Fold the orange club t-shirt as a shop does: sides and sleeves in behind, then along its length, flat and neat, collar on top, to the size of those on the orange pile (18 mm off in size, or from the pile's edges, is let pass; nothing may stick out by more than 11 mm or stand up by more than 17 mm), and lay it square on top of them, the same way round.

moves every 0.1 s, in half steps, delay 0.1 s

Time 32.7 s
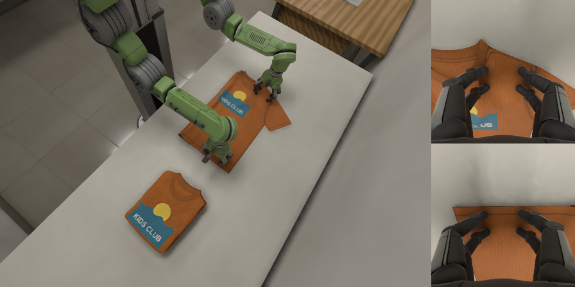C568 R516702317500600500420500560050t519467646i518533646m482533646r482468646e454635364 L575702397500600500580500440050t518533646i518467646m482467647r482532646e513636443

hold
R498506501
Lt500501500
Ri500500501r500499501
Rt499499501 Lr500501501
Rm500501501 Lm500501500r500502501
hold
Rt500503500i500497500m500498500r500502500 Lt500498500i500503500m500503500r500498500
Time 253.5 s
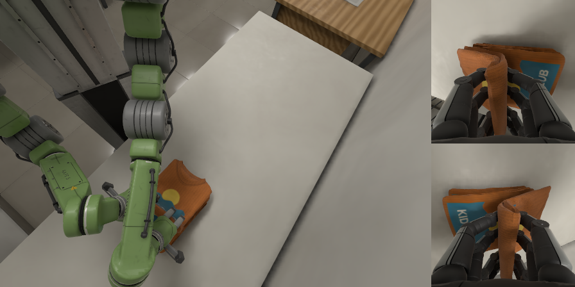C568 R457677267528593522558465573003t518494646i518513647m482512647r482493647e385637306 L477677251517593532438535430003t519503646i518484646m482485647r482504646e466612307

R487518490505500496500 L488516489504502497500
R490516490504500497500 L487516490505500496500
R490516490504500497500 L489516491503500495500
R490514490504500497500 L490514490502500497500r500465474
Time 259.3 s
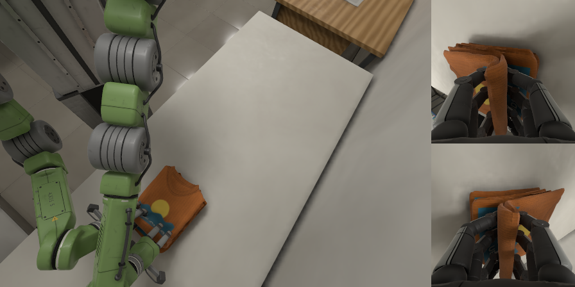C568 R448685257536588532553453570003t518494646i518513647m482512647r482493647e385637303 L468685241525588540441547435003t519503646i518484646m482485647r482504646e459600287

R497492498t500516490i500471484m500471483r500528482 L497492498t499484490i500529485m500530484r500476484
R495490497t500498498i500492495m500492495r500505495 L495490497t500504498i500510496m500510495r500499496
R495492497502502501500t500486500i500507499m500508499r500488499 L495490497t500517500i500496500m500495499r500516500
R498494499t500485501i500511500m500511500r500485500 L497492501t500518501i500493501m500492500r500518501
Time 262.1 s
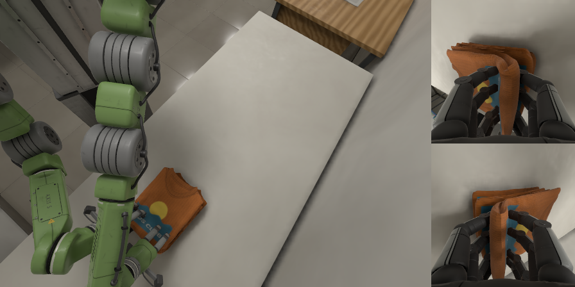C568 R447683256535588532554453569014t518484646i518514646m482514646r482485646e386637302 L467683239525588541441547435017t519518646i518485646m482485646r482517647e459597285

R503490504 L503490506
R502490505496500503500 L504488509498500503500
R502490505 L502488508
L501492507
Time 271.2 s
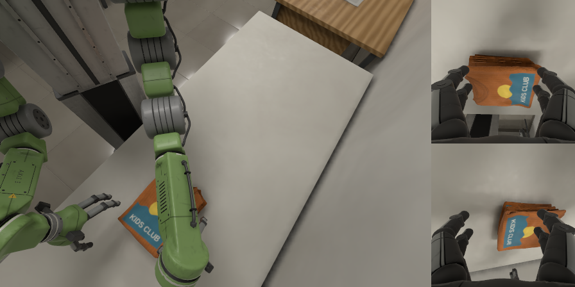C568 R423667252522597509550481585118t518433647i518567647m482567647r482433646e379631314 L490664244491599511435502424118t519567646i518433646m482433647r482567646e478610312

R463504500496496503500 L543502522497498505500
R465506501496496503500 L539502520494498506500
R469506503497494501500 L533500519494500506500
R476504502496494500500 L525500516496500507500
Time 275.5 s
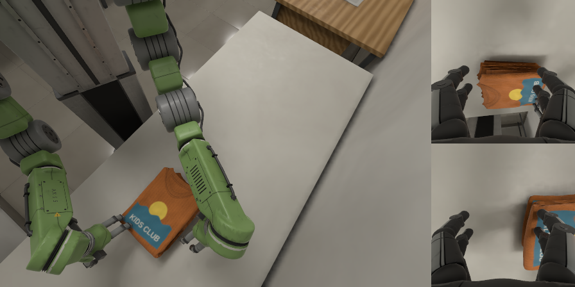C568 R428684238500600500566500575118t518433647i518567647m482567647r482433646e386635302 L502665249481598504437491423118t519567646i518433646m482433647r482567646e484613318

R500508500
hold
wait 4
Rm500500499
Ri500499500
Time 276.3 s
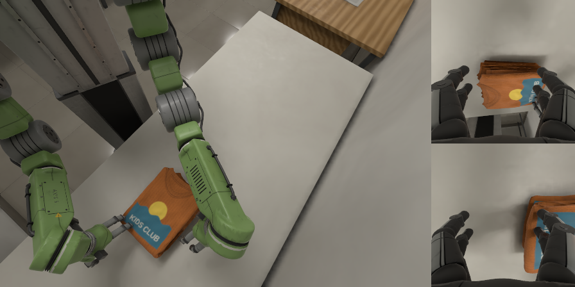C568 R428685238500600500566500575118t518433647i518567647m482567646r482433646e386635302 L502665249481598504437491423118t519567646i518433646m482433647r482567646e484613318

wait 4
R499494502m500500501
R499488502
R498480503i500501500
R495474504
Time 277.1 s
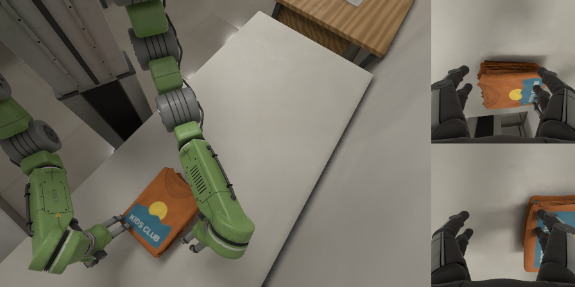C568 R428683238500600500566500575118t518433647i518566647m482567647r482433646e386635302 L502665249481598504437491423118t519567646i518433646m482433647r482567646e484613318

R494470503
R490468506
R489468508501496498500
R488472509500494496500
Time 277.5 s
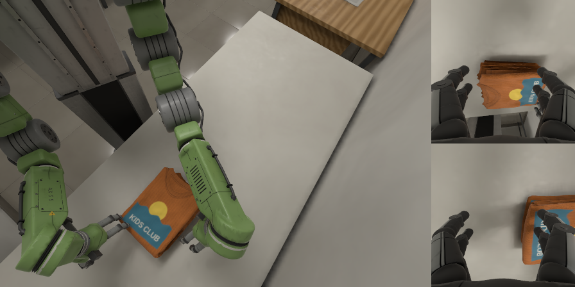C568 R426677239501600500566500575119t518433647i518568646m482567647r482433646e386633303 L502665249481598504437491423118t519567646i518433646m482433647r482567646e484613318

R485476510501492494500
R482478513501492494500
R479480513501492494500
R478484515502492492500
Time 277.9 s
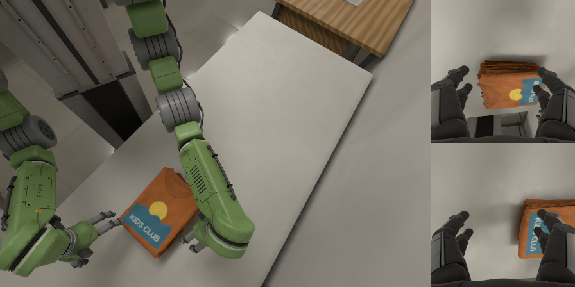C568 R423672241505600501561497579119t518433647i518568646m482567647r482433646e383632306 L502665249481598504437491423118t519567646i518433646m482433647r482567646e484613318

R480486516502490492500
R476490519499490493500
R476490519499490493500
R477494521502492492500
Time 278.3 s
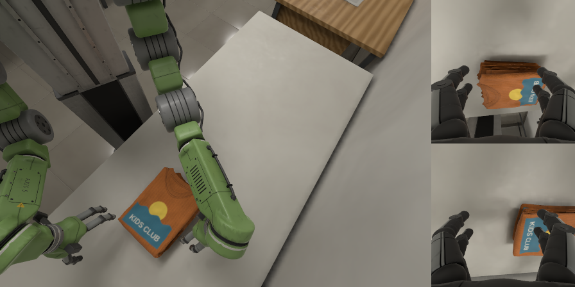C568 R419669244511599501555493583119t518433647i518568646m482567647r482433646e381631311 L502665249481598504437491423118t519567646i518433646m482433647r482567646e484613318

R476496523502492492500
R476498523501490494500
R477498521501490494500
R480500519501492494500
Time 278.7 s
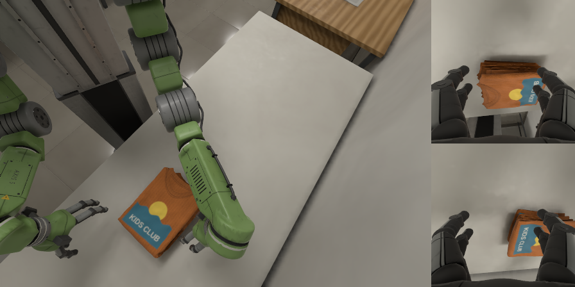C568 R414668249516599504549489587119t518433647i518568646m482567647r482433646e379630316 L502665249481598504437491423118t519567646i518433646m482433647r482567646e484613318

R487502515500492491500
R490500513499492493500
R493500508500494496500
hold
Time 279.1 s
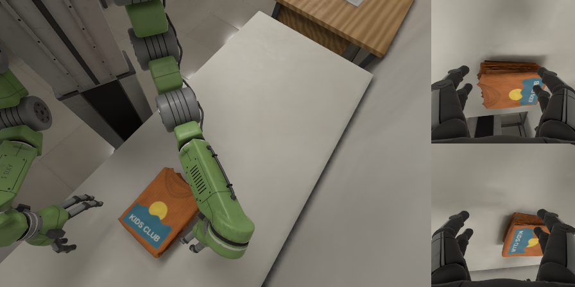C568 R411669251521598505543486589119t518433647i518568646m482567647r482433646e378630320 L502665249481598504437491423118t519567646i518433646m482433647r482567646e484613318

hold
hold
R510498503
R519498504501502503500
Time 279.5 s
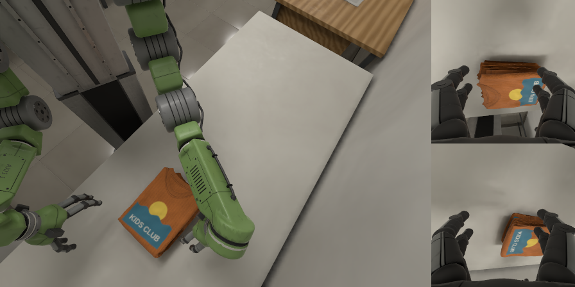C568 R411669251522597505542486589119t518433647i518568646m482567647r482433646e378630319 L502665249481598504437491423118t519567646i518433646m482433647r482567646e484613318

R530498503500504504500
R541496505500504504500
R553498507500504504500
R564498508500506504500
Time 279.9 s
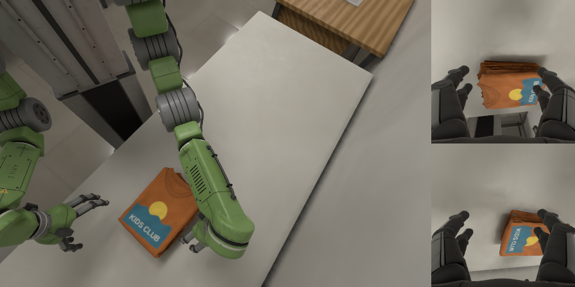C568 R419668252519598505545487588119t518433647i518568646m482567647r482433646e378631316 L502665249481598504437491423118t519567646i518433646m482433647r482567646e484613318

R568498510500508504500
R569500511498508503500
R569502511498506503500
R568502510499506506500
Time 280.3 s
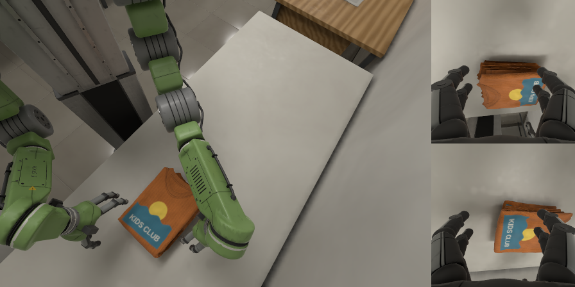C568 R433669254515599503550490586119t518433647i518568646m482567647r482433646e381633310 L502665249481598504437491423118t519567646i518433646m482433647r482567646e484613318

R565502511500506504500
R562506512500506504500
R560508511500506504500
R556510511500506504500
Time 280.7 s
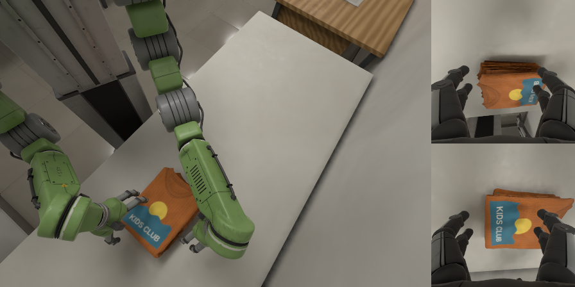C568 R447670256510599502554493584119t518433647i518568646m482567647r482433646e389633303 L502665249481598504437491423118t519567646i518433646m482433647r482567646e484613318

R551512510500506504500
R547514510500506504500
R543518510498506503500
R536520509497506505500
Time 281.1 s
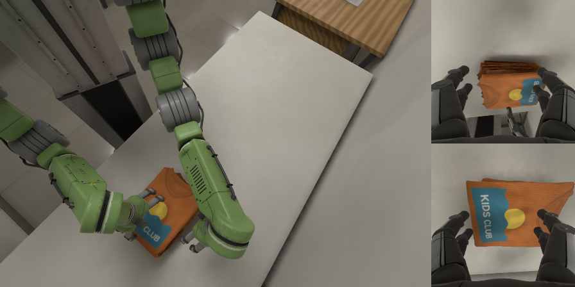C568 R458673257506600502558495581119t518433647i518568646m482567647r482433646e395633300 L502665249481598504437491423118t519567646i518433646m482433647r482567646e484613318

R530522508499508506500
R524526506500508504500
R516526504500506504500
R508520502
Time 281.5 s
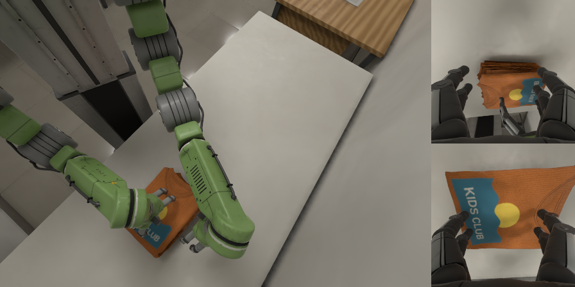C568 R464679259501600501563499578119t518433647i518568646m482567647r482433646e400633298 L502665249481598504437491423118t519567646i518433646m482433647r482567646e484613318

R503516502499502502500
R501512503
R499506502500502500500
hold
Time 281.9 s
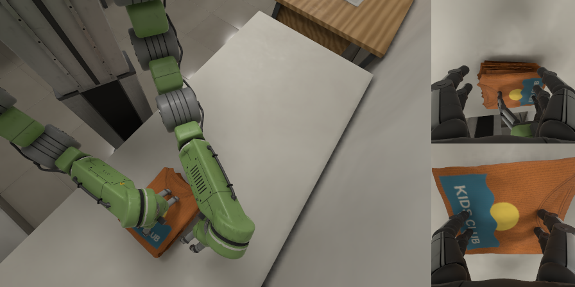C568 R465682259499600500564500577119t518433647i518568646m482567647r482433646e401634298 L502665249481598504437491423118t519567646i518433646m482433647r482567646e484613318

hold
hold
R497500501
R497504501
R499508502
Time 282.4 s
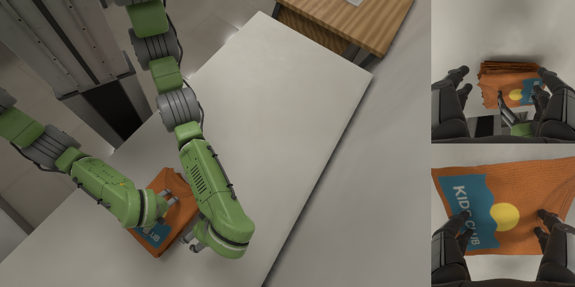C568 R465683259500600501564500577119t518433647i518568646m482567647r482433646e401634298 L502665249481598504437491423118t519567646i518433646m482433647r482567646e484613318

R499510502
R499508502
R497506501
R497504501
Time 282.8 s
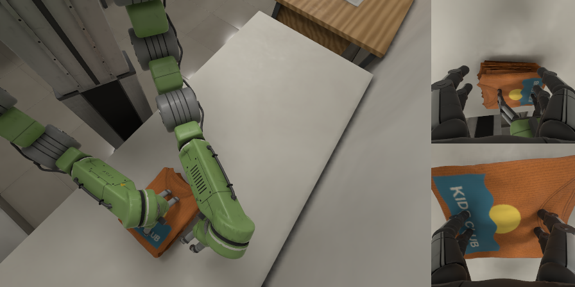C568 R465684259500600501564500577119t518433647i518568646m482567647r482433646e401634298 L502665249481598504437491423118t519567646i518433646m482433647r482567646e484613318

Ri500499500
R499502502
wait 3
Ri500499501
R499502502m500499499
hold
Rt500501500
hold
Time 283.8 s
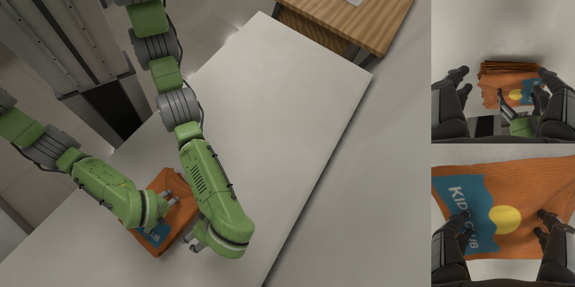C568 R465685259500600501564500577118t518433647i518567647m482567646r482433646e400634298 L502665249481598504437491423118t519567646i518433646m482433647r482567646e484613318

Rm500500501
Ri500499500
hold
R499502502
R501502503
R503500504
R503500504
R503502504
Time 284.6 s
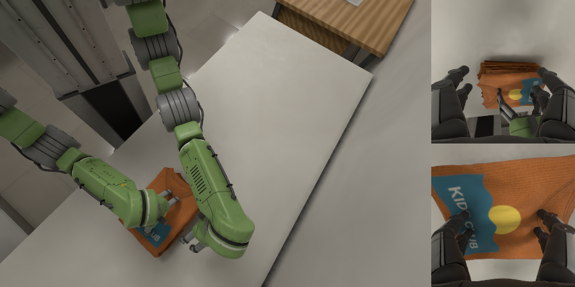C568 R466685259500600501564500577117t518433646i518566647m482567647r482433646e401634298 L502665249481598504437491423118t519567646i518433646m482433647r482567646e484613318

R503502504r500501500
R503500504
R503500504
R504502505
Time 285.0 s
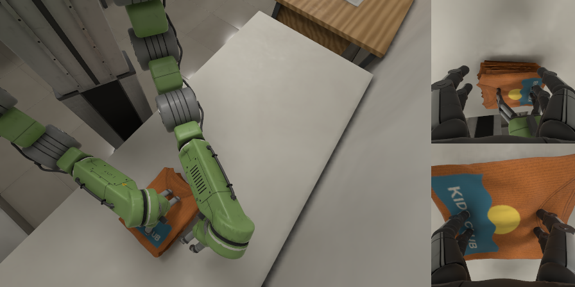C568 R466685259500600501564500577117t518433646i518566647m482567647r482433646e401634298 L502665249481598504437491423118t519567646i518433646m482433647r482567646e484613318

Ri500501500
hold
Rr500501501
Ri500502500
hold
Ri500502499
Rm500501499
hold
Rt500502501
Ri500502500m500501500
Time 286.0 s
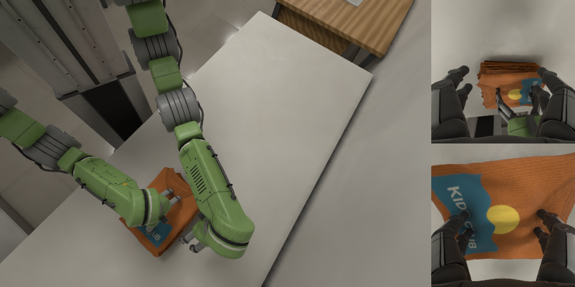C568 R467685260500600501564500577119t518433647i518568646m482567646r482434647e401634298 L502665249481598504437491423118t519567646i518433646m482433647r482567646e484613318

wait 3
Rr500502500
R501500503
Rt500502500
R503502504i500500501
R504502505i500499500
R504500505r500500499
R504502505
Ri500501500m500500501
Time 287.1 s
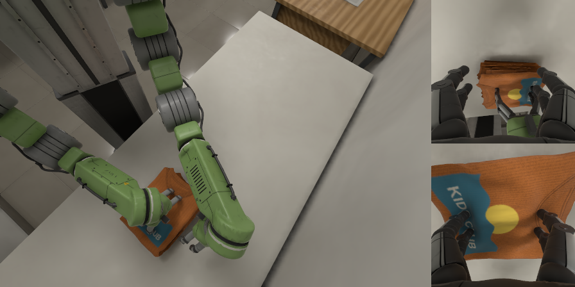C568 R467685260500600501564500577117t519433647i518567647m482567646r482434646e402634298 L502665249481598504437491423118t519567646i518433646m482433647r482567646e484613318

R503502504r500500501
R503500504
R503502504
hold
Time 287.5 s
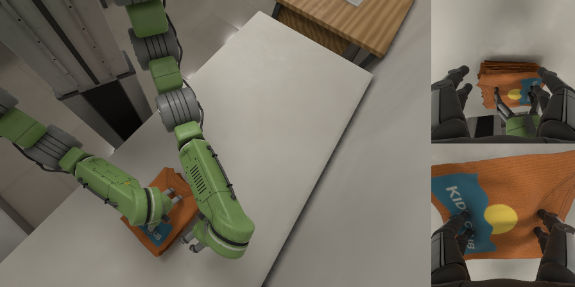C568 R468685260500600501564500577118t519433647i518567647m482567647r482432646e402634298 L502665249481598504437491423118t519567646i518433646m482433647r482567646e484613318

hold
Rm500501499
Rr500502501
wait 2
Rr500502500
R499502502
R497502501t499501501r500502500
R496502500
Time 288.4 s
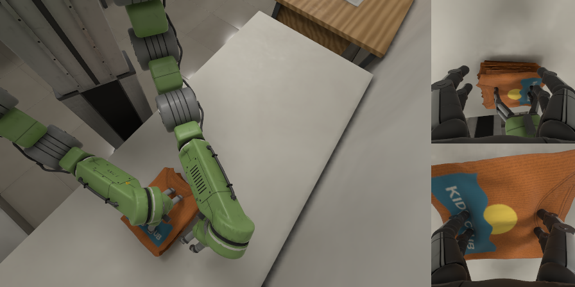C568 R468685260500600501564500577118t518433647i518567647m482567647r482433646e402634298 L502665249481598504437491423118t519567646i518433646m482433647r482567646e484613318

R497502498
R495502497t500501500
Ri500499500
R495502497
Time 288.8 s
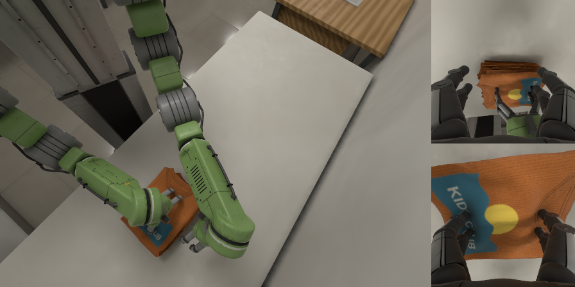C568 R468685260500600501564500576118t518435647i518569646m482568646r482434647e402634298 L502665249481598504437491423118t519567646i518433646m482433647r482567646e484613318

R495502497i500498500
R493502496t500499499i500497500
Rt500498499m500498500
R495502497i500497501m500498501r500499500
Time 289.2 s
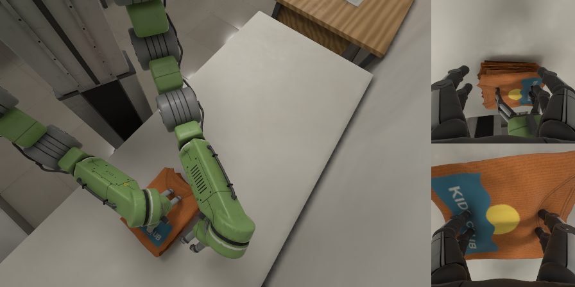C568 R467685259500600501564500576117t518435647i518568646m482569646r482435647e402634298 L502665249481598504437491423118t519567646i518433646m482433647r482567646e484613318

Rt500498500m500497501
R496502500t501498500
Ri500496501r500499500
R497498501m500497501r500499500
R497496501t500499500i500496502r500499500
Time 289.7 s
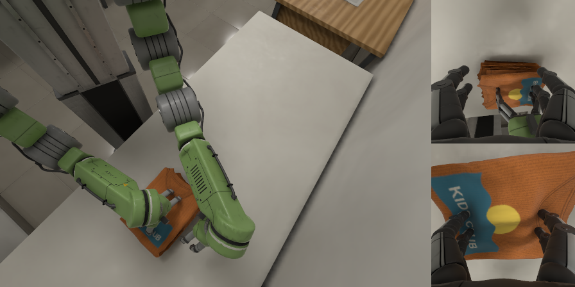C568 R467685259500600501564500576119t519433646i518567646m482568646r482433647e401634298 L502665249481598504437491423118t519567646i518433646m482433647r482567646e484613318

R496494500t500499500m500497501r500499500
R494486499
R494478499
R489472499t500501500i500499500m500500499
